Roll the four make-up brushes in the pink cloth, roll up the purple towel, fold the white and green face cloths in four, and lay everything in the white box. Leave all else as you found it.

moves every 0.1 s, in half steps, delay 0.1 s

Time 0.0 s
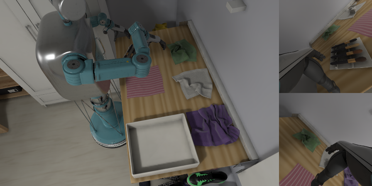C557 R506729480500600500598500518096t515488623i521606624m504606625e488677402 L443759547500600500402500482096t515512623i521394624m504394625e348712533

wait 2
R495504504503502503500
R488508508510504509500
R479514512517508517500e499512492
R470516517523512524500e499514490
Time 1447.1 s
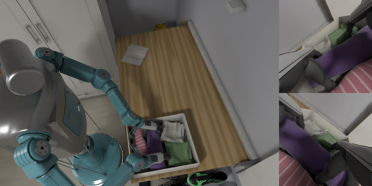C557 R499781318500599514599498513090t515494624i521599625m504599625e423720257 L494781354504599486401502486092t515506625i521400626m504398625e426715415

Lm500499500
Lm500501500
hold
Lm500502500
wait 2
Lm500502500
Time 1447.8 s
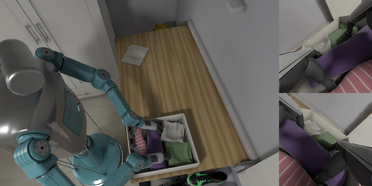C557 R499781318500599514599498513092t515493624i521600625m504600625e423720257 L494781354504599486401502486092t515507625i521399626m504400625e426715415

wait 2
R500498500t500502500i500499500m500499500
Rt500503500i500497500m500497500 L500498500t500496501i500503501m500501500
R499496498t500504501i500498501m500499500 L500496500t500499500i500502500m500502500
R500494500t500508501i500495501m500497500 L500492500t500501500i500501500m500501500
R500492500t500502500i500499500m501500500e505492496 L500490500t500498500i500502500m500501500
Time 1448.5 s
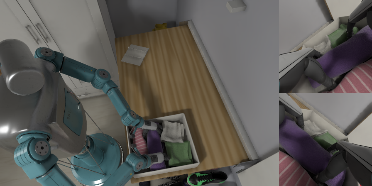C557 R499780318500599514599498513082t515499625i521596626m504597625e423720257 L494780354504599486401502486089t515506625i521401626m504401625e426715416

R500490500t500504500i500497500m500498500e505492496 L500490500t500500499i500500499m500502500
R500488500t500497499i500502499m501500500e502494495 L500488500500502500500t500501500i500499500m500501500
R500488500t500498500i500502500m500499500e502496495 L500486500t500497500i500502500m500503500
R500484500m500501500 L500484500t500499500i500501500m500501500
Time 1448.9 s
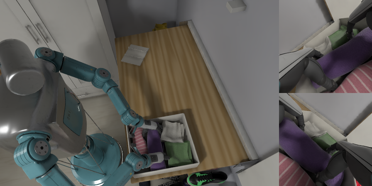C557 R499778318500599514599498513083t515498625i521597626m504596625e423719256 L494778354504599486401502487088t515505625i521402626m504402625e427714417

R500482500t500498500i500501500 L500482500t500494500i500504500m500502500
R502480499 L501482502t500502500i500499500
R500480500 L500480500m500499500e508488506
R500478500 L500478500t500503499
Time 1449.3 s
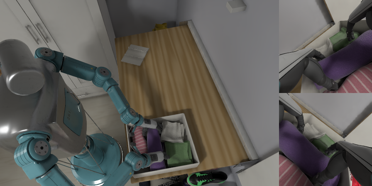C557 R499774318500599514599498514086t515497625i521598626m504597625e424717255 L494774354504599486401502487085t515504625i521403626m504404625e428713418

R500476500t500499500m500501500 L500478500
R500476500 L500476500
R500476500 L500474500
R500472500 L500470500
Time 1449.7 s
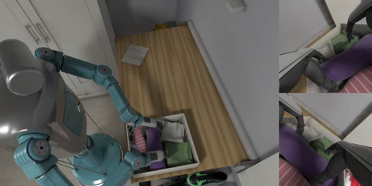C557 R499768318500599514599498513087t515496625i521598626m504598625e425716254 L494768354504599486401502487086t515504624i521403626m504403625e429711420

R500468500 L501468502
R501464497 L501464502
R501460497 L501462504
R501458496 L501460504
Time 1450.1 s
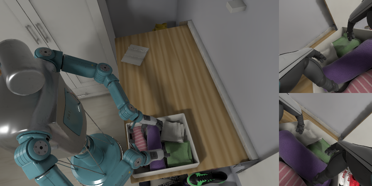C557 R499760317500599514599498513087t515496625i521598626m504598625e426713252 L494761355504599486401502487087t515504624i521403626m504402625e430709422

R503456497 L501456504e512478510
R503454497 L501452504e514474510
R502454495 L499454504
R501460497 L499460504
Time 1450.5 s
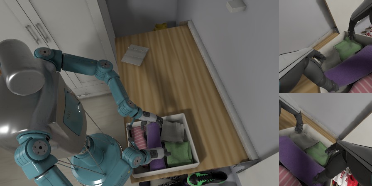C557 R500752316500599514599498513087t515496625i521598626m504598625e427709251 L494752356504599486401502487087t515504624i521403626m504402625e432704424

R499470498 L501470502
R501484497 L501484502
L500496500
R500500500
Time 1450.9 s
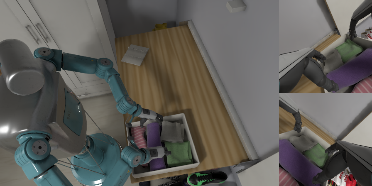C557 R500748316500599514599498513087t515496625i521598626m504598625e428708250 L494748356504599486401502487087t515504624i521403626m504402625e433703425

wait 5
L499502498
hold
hold
hold
R497496499499500498500 L496496506
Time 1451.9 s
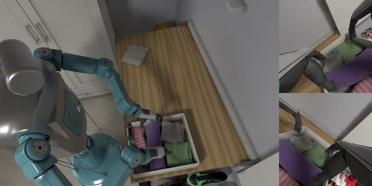C557 R500748316500599514599498513087t515496625i521598626m504598625e428708250 L494748356504599486401502487087t515504624i521403626m504402625e433703425

R493492498499498498500 L490490514501502497500
R488486496501496497500 L483484523501504497500
R484482497501496497500 L479482529501504497500
R483480495501496496500 L477480530501504496500
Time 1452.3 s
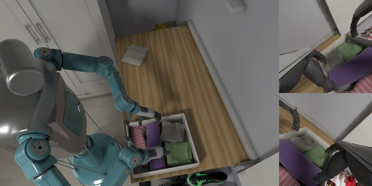C557 R497745316502599515599496516087t515496625i521598626m504598625e426706248 L490745361506599487401504489087t515504624i521403626m504402625e432703430

R483480495502494495500 L475482530501504496500
R483482495503494497500 L474482528499506496500
R483482493501494497500 L474480528499506498500e492490543
R483480493501494497500 L477480530501504497500
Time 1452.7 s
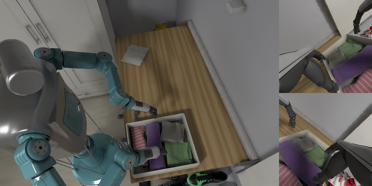C557 R494742315504599516598493519087t515496625i521598626m504598625e423703244 L486742366508599486401507492087t515504624i521403626m504402625e430703439

R483480495503494497500 L477480530501504497500
R483482495503494497500 L475482530501506496500
R483482495503494497500 L475480530501506496500
R483480495501496497500 L477480530501504496500
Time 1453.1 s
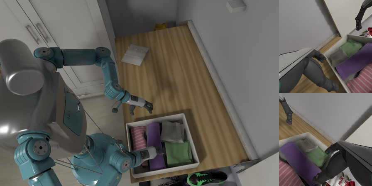C557 R491737314506598518597490523087t515496625i521598626m504598625e420699240 L480738372511598486401510496087t515504624i521403626m504402625e428701448

R483480493501496497500 L477480530501504497500
R483482493503494497500 L477480532499506498500
R485482495502494495500 L477482530499506498500
R488484496501496497500 L479486525499504498500
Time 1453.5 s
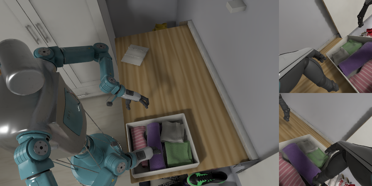C557 R487733312508598520595487527087t515496625i521598626m504598625e417695237 L476733378513598486401513500087t515504624i521403626m504402625e424700455

R490490497502496499500 L485490518501502497500
L493494509
R499498498
hold
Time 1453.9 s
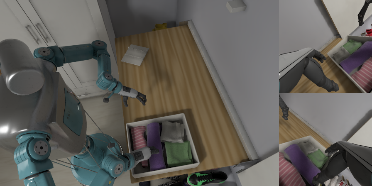C557 R486732312508598521595486528087t515496625i521598626m504598625e416693235 L473732381514598486401514501087t515504624i521403626m504402625e423700458

hold
hold
hold
hold
